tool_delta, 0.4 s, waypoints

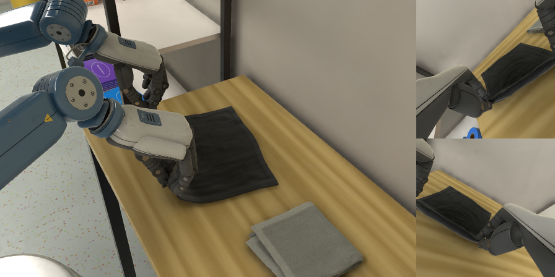R -88 576 575, 6 100 6, 96 -7 28, 0, tips 22 54 178, 37 67 177, 6 70 178, -18 70 173, -40 73 155. L -157 580 815, 6 100 6, -96 7 -27, 0, tips 19 -54 177, 25 -75 179, 6 -73 178, -18 -70 173, -39 -73 155. Camera 657, -1 65 76, 100 2 0

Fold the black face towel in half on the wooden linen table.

R500513490500500500500t505546479i491484492m501489495r500500500l500501500 L500489491500500500500t507456480i503526489m501512494r500499500l500499500
